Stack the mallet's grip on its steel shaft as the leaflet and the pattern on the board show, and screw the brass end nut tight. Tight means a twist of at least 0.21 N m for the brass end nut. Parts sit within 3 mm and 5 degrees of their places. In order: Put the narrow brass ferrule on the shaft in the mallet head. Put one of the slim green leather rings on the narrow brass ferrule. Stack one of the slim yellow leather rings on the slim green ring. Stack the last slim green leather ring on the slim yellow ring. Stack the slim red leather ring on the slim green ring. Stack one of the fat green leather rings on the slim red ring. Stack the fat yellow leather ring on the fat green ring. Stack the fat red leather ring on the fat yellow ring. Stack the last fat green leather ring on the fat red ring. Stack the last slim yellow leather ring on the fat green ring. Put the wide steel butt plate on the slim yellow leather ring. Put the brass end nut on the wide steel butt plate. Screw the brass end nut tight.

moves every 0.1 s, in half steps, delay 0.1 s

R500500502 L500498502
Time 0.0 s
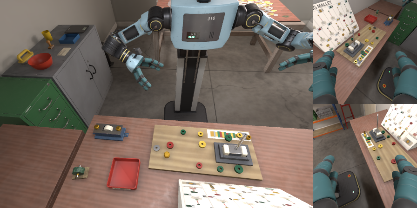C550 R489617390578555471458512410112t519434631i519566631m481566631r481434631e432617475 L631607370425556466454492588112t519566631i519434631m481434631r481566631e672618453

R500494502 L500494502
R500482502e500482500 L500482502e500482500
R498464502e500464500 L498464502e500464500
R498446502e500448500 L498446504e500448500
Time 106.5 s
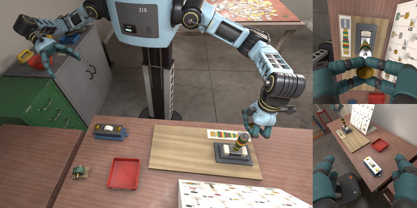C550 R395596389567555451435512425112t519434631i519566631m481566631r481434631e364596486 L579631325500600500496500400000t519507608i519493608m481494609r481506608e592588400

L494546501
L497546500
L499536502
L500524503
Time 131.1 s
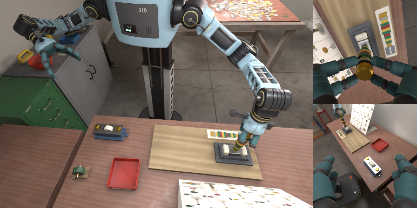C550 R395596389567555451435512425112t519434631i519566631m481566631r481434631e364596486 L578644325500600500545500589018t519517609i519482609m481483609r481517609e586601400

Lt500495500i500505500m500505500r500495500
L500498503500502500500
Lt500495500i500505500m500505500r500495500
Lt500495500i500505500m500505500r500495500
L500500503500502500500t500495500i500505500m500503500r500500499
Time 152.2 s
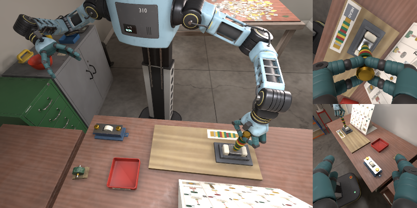C550 R395596389567555451435512425112t519434631i519566631m481566631r481434631e364596486 L579645325499600500536500407000t519507608i519492608m481490609r481511609e593586400

Li500505496m500506496r500492495
Lt500498498i500506495m500506495r500492494
Lm500506495r500491494
L499496502500504500500
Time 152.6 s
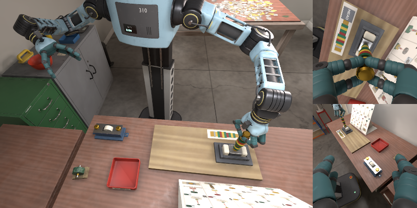C550 R395596389567555451435512425112t519434631i519566631m481566631r481434631e364596486 L579645325499600500529500404000t519507607i519492608m481491608r481511609e594585400

L499496502500528500500
L497496503498552499500
L497496503498548499500
Li500505496m500505496r500492495
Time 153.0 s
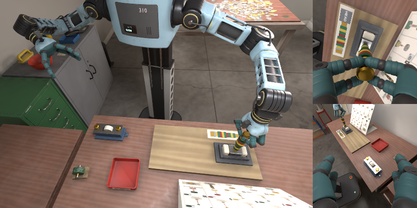C550 R395596389567555451435512425112t519434631i519566631m481566631r481434631e364596486 L579645325499600500516500401000t519507607i519492608m481491608r481511609e594585400

L497496503500510500500i500506495r500492494
Lt500498498m500506495
Lr500491494
hold
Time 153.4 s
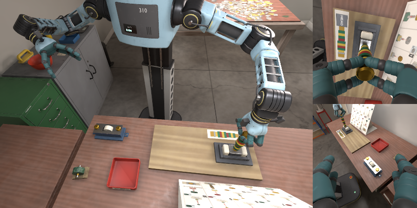C550 R395596389567555451435512425112t519434631i519566631m481566631r481434631e364596486 L579645325499600500503500400000t519507607i519492608m481491608r481511609e594584400

L497496503501516498500
L497496503500542497500t500499499i500504497m500505496r500493495
L497496503498552499500t500498499i500505497m500506496r500492495
L499496504500538500500i500504498m500505497r500493495
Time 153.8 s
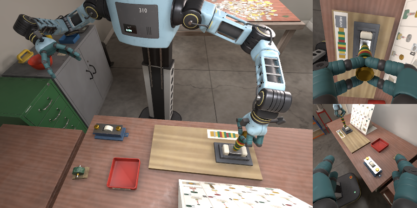C550 R395596389567556451435512425112t519434631i519566631m481566631r481434631e364596486 L579645325500600500490500401000t519507607i519493607m481491608r481510609e594583400

L499496504500518500500t500499500i500503498m500503498r500494496
Lt500499499i500504497m500503497
Lt500498499
Li500505496m500504496r500496497
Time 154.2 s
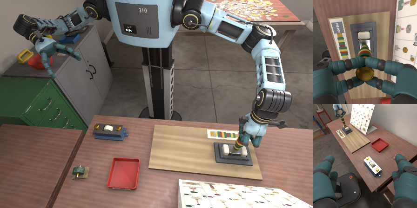C550 R395596389567555451435512425112t519434631i519566631m481566631r481434631e364596486 L579645325500600500478500402000t519507607i519493607m481493607r481508608e594582400

Lt500497498i500507496m500505496r500495497
Lm500505497
L497494503i500506496
L496492505t500498499i500505497m500504498r500496499
Li500504497m500502498r500498499
hold
Lm500503497r500497498
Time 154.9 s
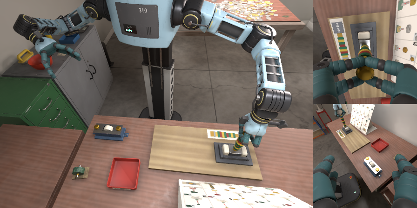C550 R395596389567556451435512425112t519434631i519566631m481566631r481434631e364596486 L578645325499600500478500402000t519507607i519494608m481493608r481508609e594582400

Li500505496
Lt500497498m500505496r500495497
L497494503500506500500i500506495
L497494503500530500500e498502499
L497494503498552499500
L497494503498548499500t500496498i500506496m500506496r500493495
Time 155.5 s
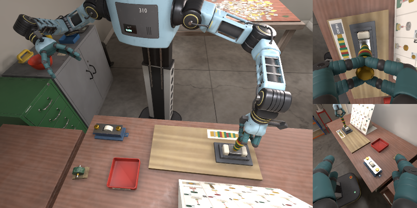C550 R395596389567556451435512425112t519434631i519566631m481566631r481434631e364596486 L578645325499600500469500405000t519506607i519494608m481494608r481507609e594582400

L497494503500530500500
L497494503
Lt500497499i500507496m500504496r500492495
hold
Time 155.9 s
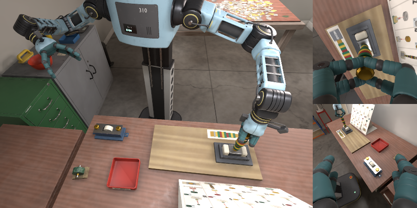C550 R395596389567556451435512425112t519434631i519566631m481566631r481434631e364596486 L578645325499600500453500412000t519504606i519494607m481496607r481507609e594582400

hold
L499494504498530499500
L499494504498554499500
L497494503500552500500
L497494503500530500500
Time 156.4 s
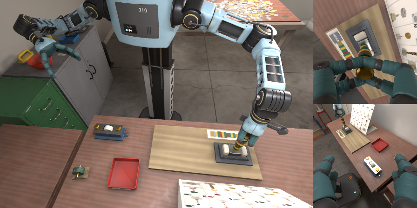C550 R395596389567556451435512425112t519434631i519566631m481566631r481434631e364596486 L578645325500600500442500418000t519503607i519494608m481496607r481507609e594582400

hold
hold
hold
L497494503500530500500
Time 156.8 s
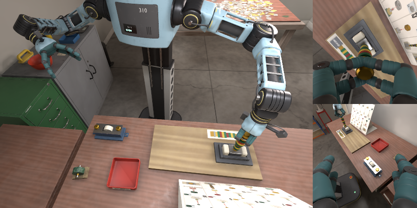C550 R395596389567555451435512425112t519434631i519566631m481566631r481434631e364596486 L578645325499600500432500426000t519503607i519494608m481496607r481507609e595581400

L497494503500556500500
L497494503500554500500
hold
hold
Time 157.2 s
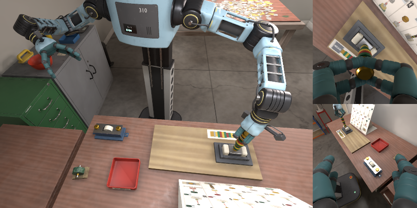C550 R395596389567556451435512425112t519434631i519566631m481566631r481434631e364596486 L578645325499600500418500443000t519502607i519494608m481496607r481507609e595580399

hold
hold
L499494504498530499500
L499494504498556499500
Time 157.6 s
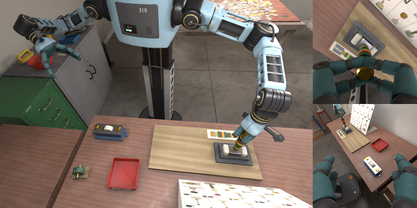C550 R395596389567555451435512425112t519434631i519566631m481566631r481434631e364596486 L578645325499600500416500446000t519502607i519494608m481496607r481507609e595580399

L499494504500552500500
L496494505500530500500
hold
L496494505500504500500
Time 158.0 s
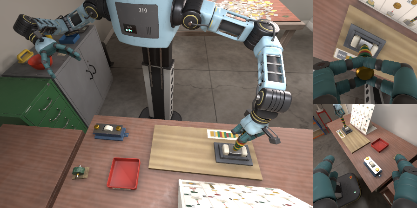C550 R395596389567556451435512425112t519434631i519566631m481566631r481434631e364596486 L579645325500600500405500469000t519502607i519494608m481496607r481507609e595579399

hold
hold
hold
L499494504500530500500
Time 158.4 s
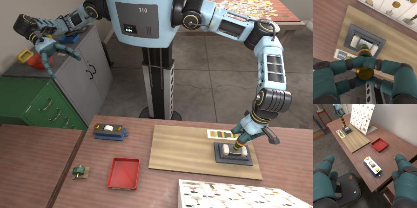C550 R395596389567556451435512425112t519434631i519566631m481566631r481434631e364596486 L578645325499600500405499470000t519502607i519494608m481496607r481506609e595579399

L499494504500556500500
L499494504498552499500
L497494503498532499500e500500500
hold
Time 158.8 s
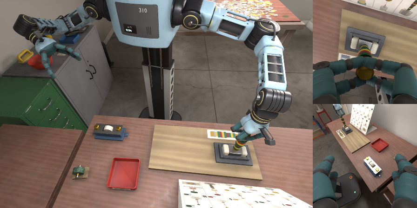C550 R395596389567555451435512425112t519434631i519566631m481566631r481434631e364596486 L578645325499600500400499491000t519502607i519494608m481496607r481507609e595578399

L497494503500504500500
hold
hold
hold
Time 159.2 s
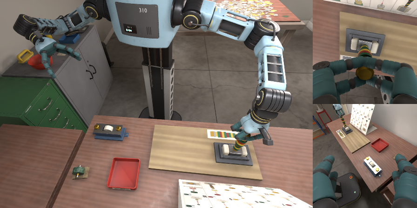C550 R395596389567556451435512425112t519434631i519566631m481566631r481434631e364596486 L578645325499600500400499496000t519503607i519494608m481496607r481506609e595578399

L499494504500530500500
L499494504500554500500
L499494504498552499500
hold
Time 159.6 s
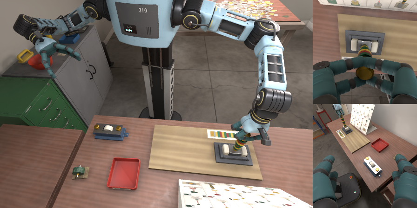C550 R395596389567556451435512425112t519434631i519566631m481566631r481434631e364596486 L578645325499600500400499509000t519502607i519494608m481496607r481507609e595578399

hold
L496494505500504500500
hold
hold
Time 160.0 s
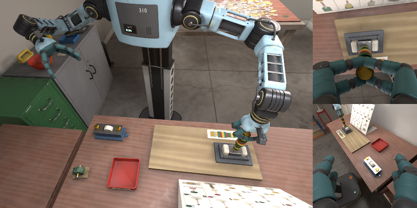C550 R395596389567556451435512425112t519434631i519566631m481566631r481434631e364596486 L579645325500600500402500522000t519503607i519494608m481496607r481506609e595577399

hold
L497494503500530500500
L497494503500554500500
L497494503498552499500
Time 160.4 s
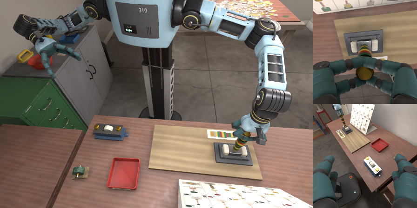C550 R395596389567556451435512425112t519434631i519566631m481566631r481434631e364596486 L578645325499600500403499525000t519502607i519494608m481496607r481506609e595577399

hold
L499494504500512500500
hold
hold
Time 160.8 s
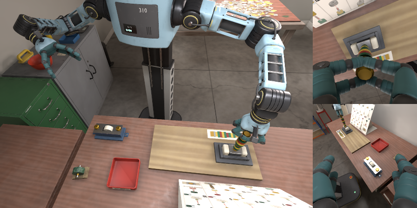C550 R395596389567555451435512425112t519434631i519566631m481566631r481434631e364596486 L578645325500600500411500546000t519502607i519494608m481496607r481507609e595576399

hold
L497494503498530499500
L497494503498554499500
L497494503498552499500
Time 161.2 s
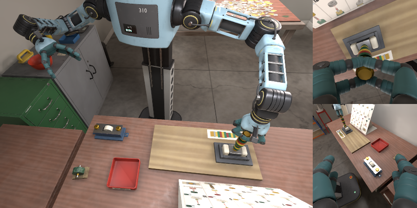C550 R395596389567556451435512425112t519434631i519566631m481566631r481434631e364596486 L578645325499600500413499549000t519502607i519494608m481496607r481507609e595576399

L497494503500532500500
hold
hold
hold
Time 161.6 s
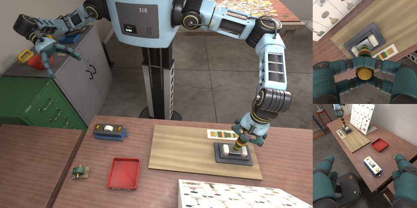C550 R395596389567555451435512425112t519434631i519566631m481566631r481434631e364596486 L578645325499600500427499568000t519503607i519494608m481496607r481506609e595575398

hold
hold
L499494504498530499500
L499494504498554499500
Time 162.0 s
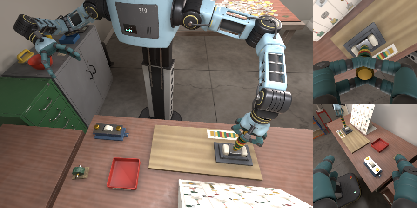C550 R395596389567555451435512425112t519434631i519566631m481566631r481434631e364596486 L578645325499600500427499568000t519503607i519494608m481496607r481506609e595575398

L499494504500552500500
hold
hold
L496494505
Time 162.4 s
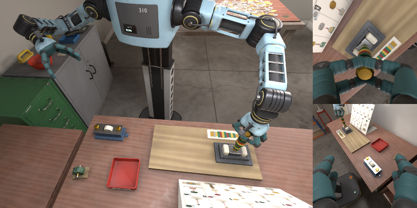C550 R395596389567556451435512425112t519434631i519566631m481566631r481434631e364596486 L579645325499600500446499584000t519502607i519494608m481496607r481507609e595575398

hold
hold
hold
hold
L497494503498532499500
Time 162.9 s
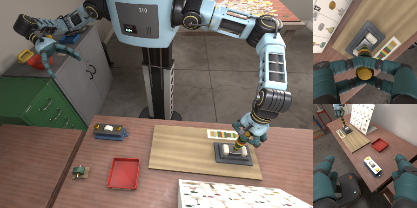C550 R395596389567556451435512425112t519434631i519566631m481566631r481434631e364596486 L578645325499600500446499584000t519503607i519494608m481496607r481506609e595575398

L497494503498556499500
L497494503498552499500
L499494504500530500500
hold
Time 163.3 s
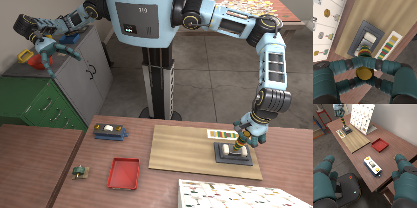C550 R395596389567555451435512425112t519434631i519566631m481566631r481434631e364596486 L578645325500600500466500594000t519502607i519494608m481496607r481507609e595574398

hold
hold
hold
hold
L497494503498530499500
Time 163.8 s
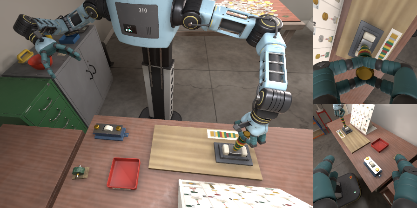C550 R395596389567556451435512425112t519434631i519566631m481566631r481434631e364596486 L579645325499600500470500595000t519503607i519494608m481496607r481507609e595574398

L497494503498556499500
L496494505498554499500
hold
hold
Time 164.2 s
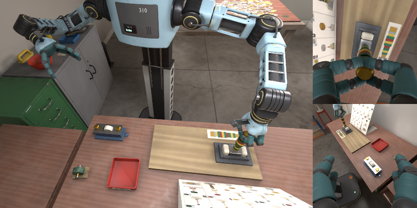C550 R395596389567556451435512425112t519434631i519566631m481566631r481434631e364596486 L578645325500600500494500600000t519502607i519494608m481496607r481507609e595574398

hold
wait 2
Li500508495m500504497r500492494
L499494504500494500500t500501500i500504497m500501498r500495496
L499494504500458500500t500508501i500496499m500493500r500503498
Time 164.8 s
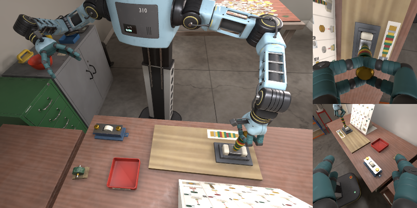C550 R395596389567556451435512425112t519434631i519566631m481566631r481434631e364596486 L578645325500600500496500600000t519503607i519494608m481496607r481507609e595574398

L497494503500418500500t500513502i500490501m500488502r500509500e499508502
L497494503500388500500t500513502i500489501m500487502r500511501
L497496503500378500500t500511501i500489501m500489501r500510501
L500500503500374500500t500504500m500492500r500507500
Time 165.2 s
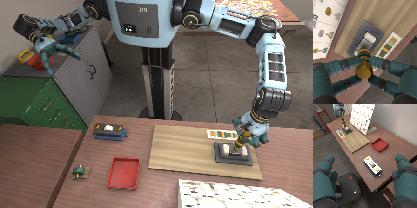C550 R395596389567555451435512425112t519434631i519566631m481566631r481434631e364596486 L578644325499600500450500587014t519515609i519485609m481485609r481515609e595575399

L500500503500374500500i500498500m500498500r500502500
L500500503500374500500t500499500i500501500m500501500r500499500
L500498503500374500500t500499500
L500498503500374500500m500502500
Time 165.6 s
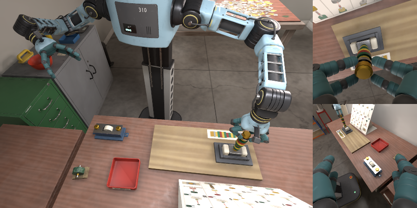C550 R395596389567555451435512425112t519434631i519566631m481566631r481434631e364596486 L578644325499600500404499530020t519518609i519482609m481481609r481518609e595577399

L500498503500372500500
L499498502501372498500e497514500
L499498502501380498500
L499498502500416500500
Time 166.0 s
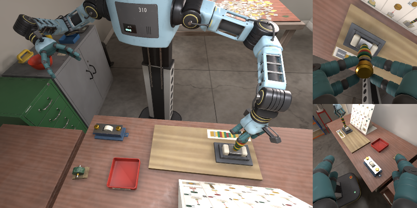C550 R395596389567555451435512425112t519434631i519566631m481566631r481434631e364596486 L578644325499600500410500456018t519517609i519483609m481483609r481517609e595579399

L500498503500456500500
hold
hold
hold
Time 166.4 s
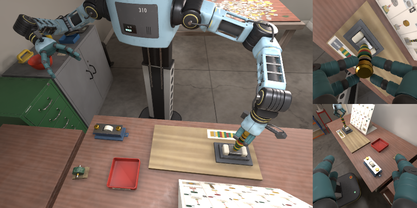C550 R395596389567555451435512425112t519434631i519566631m481566631r481434631e364596486 L578644325499600500426500433018t519517609i519483609m481483609r481517609e595580399

hold
hold
L500500503
L502502501
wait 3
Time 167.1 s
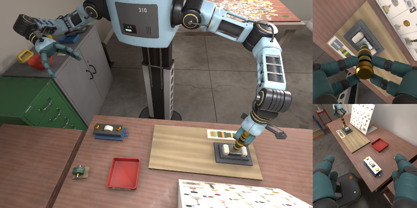C550 R395596389567555451435512425112t519434631i519566631m481566631r481434631e364596486 L578644325499600500426500433018t519517609i519483609m481483609r481517609e595580399

Lt500495500i500505500m500505500r500495500
hold
L499498504500502500500t500495500i500505500m500505500r500495500
Lt500495500i500505500m500505500r500495500
Lt500495500i500505500m500505500r500495500
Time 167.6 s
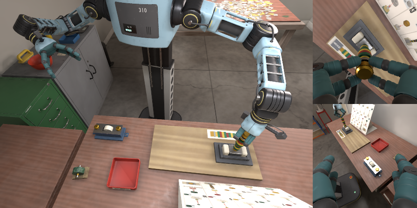C550 R395596389567555451435512425112t519434631i519566631m481566631r481434631e364596486 L578645325499600500426500433009t519512609i519487609m481488609r481512609e595580399

L500498503498506499500t500501500i500500499m500505500r500495500
L500498503498530499500m500499500r500495500
L500500503500558500500t500498499i500502499m500501499r500499499
L500500503500578500500t500495498i500506497m500503497r500497497
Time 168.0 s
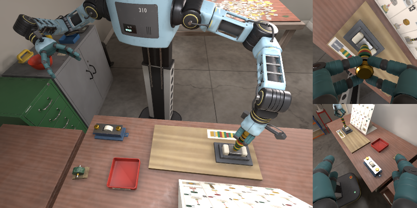C550 R395596389567555451435512425112t519434631i519566631m481566631r481434631e364596486 L578644325500600500422500437008t519512609i519488609m481491610r481508610e595580399

L502498501500580500500t500494497i500509495m500507495r500495495
L500498503500558500500t500495497i500509494m500507495r500494495
Lt500496497i500508495m500506496r500494496
L499496502499510502500t500497498i500505497m500505497
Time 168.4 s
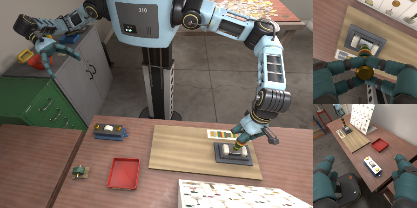C550 R395596389567555451435512425112t519434631i519566631m481566631r481434631e364596486 L579645325500600500403500476000t519507608i519492607m481493607r481507608e595578399

Lt500498499i500505498m500503498r500496498
Lt500497499i500505497m500504498r500495497
Li500506496m500505497
Lt500496498i500507496r500494496
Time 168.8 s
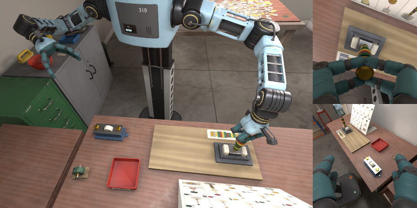C550 R395596389567555451435512425112t519434631i519566631m481566631r481434631e364596486 L578645325499600500402499480000t519506608i519493608m481495607r481505608e595578399

L499496504
L497494503r500493496
Lm500506497
hold
hold
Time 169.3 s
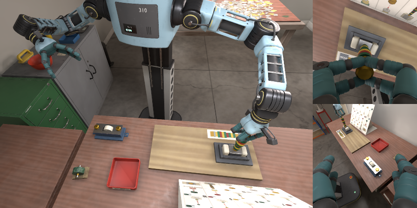C550 R395596389567555451435512425112t519434631i519566631m481566631r481434631e364596486 L578645325499600500402499480000t519506608i519493608m481495608r481505608e595578399

L497496503500530500500e498504499
L497496503498554499500
L497496503498552499500
L499496504t500496498i500508495m500505496r500492495
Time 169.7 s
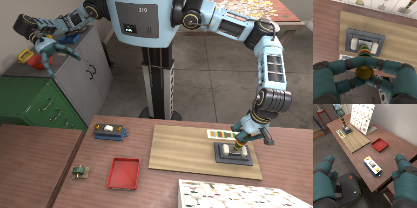C550 R395596389567555451435512425112t519434631i519566631m481566631r481434631e364596486 L578645325499600500400499498000t519504608i519493609m481497608r481506609e595578399

L497496503500512500500
hold
hold
hold
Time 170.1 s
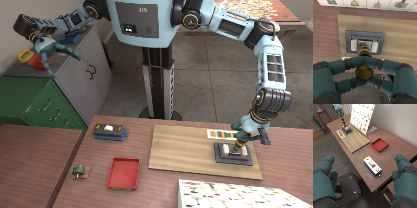C550 R395596389567555451435512425112t519434631i519566631m481566631r481434631e364596486 L578645325499600500400499505000t519503608i519492609m481498608r481506609e595578399

L499496502500496500500t500500498i500508495m500501497r500494495
L499496502500488500500t500509501i500498498m500492500r500504499
L499496502500484500500t500515501i500487500m500481502r500515500
L499496504500482500500t500517502i500483501m500479502r500518501
L499496504500482500500t500517501i500483501m500479502r500517501
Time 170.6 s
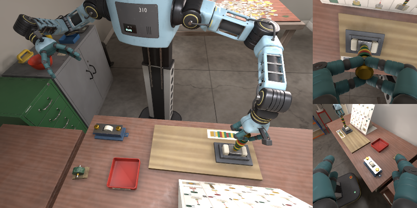C550 R395596389567555451435512425112t519434631i519566631m481566631r481434631e364596486 L578644325499600500400499499005t519510608i519489609m481492608r481510609e595578399

L502500504500482500500i500491500m500485500r500509500
L500500503t500505500i500497500m500495500
hold
Lm500499500
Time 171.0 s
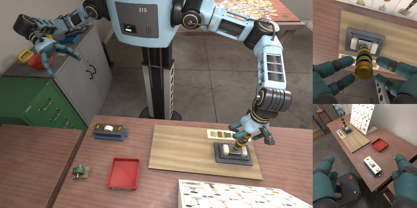C550 R395596389567555451435512425112t519434631i519566631m481566631r481434631e364596486 L578644325499600500401499489034t519525609i519475610m481475609r481525609e595578399

Lm500500501
Lm500500501
L500498503m500500501
Lm500500499
Lm500500499
L502500504
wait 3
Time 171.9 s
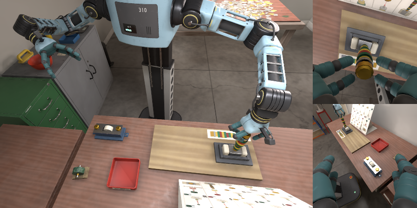C550 R395596389567555451435512425112t519434631i519566631m481566631r481434631e364596486 L578644325499600500401499489034t519525609i519474610m481475609r481525609e595578399

L500482503501500498500
L501462506
L500438516497500500500
L501424527492500501500
